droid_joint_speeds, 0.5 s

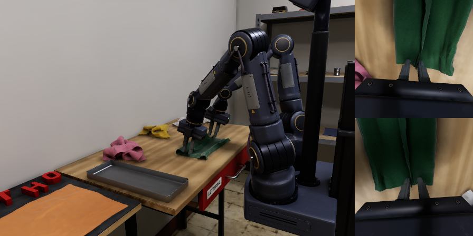R joints -44 18 -28 118 -23 39 -59, 417 -139 828, 26 0 -97, 97 2 26, 18. L joints -51 21 -32 117 -21 39 -55, 417 112 827, 26 0 -97, -97 -2 -26, 18. Torso joints 358. Base. Camera -106 1013 1219, 52 -82 -24, -85 -53 -3

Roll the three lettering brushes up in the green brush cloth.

[0.05, 0.05, 0.09, -0.26, 0.21, 0.40, -0.14, 0.51, 0.07, 0.05, 0.09, -0.27, 0.23, 0.40, -0.19, 0.51, -0.001, 0.000, 0.000, 0.000]
